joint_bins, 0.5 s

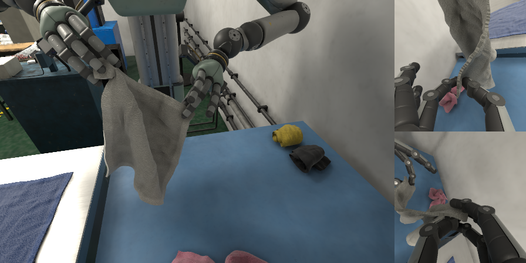R joints 35 59 -44 137 -31 -38 118, 545 -91 1252, 74 54 -40, 60 -27 75, 0, tips 0 -1 143, 23 -8 141, 0 14 150, -23 -10 141. L joints 21 53 -53 128 -9 -31 99, 517 49 1128, 67 -61 -42, -70 -34 -63, 0, tips 0 11 146, 23 -77 145, 0 -6 148, -23 -78 145. Torso joints 935. Base. Camera 904 4 1378, -77 14 -62, 19 98 -2

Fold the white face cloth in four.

102 135 118 135 181 108 58 0 128 128 128 128 128 128 128 128 128 128 128 128 118 130 124 138 162 112 65 1 128 128 128 128 128 128 128 128 128 128 128 128 128 128 128 128
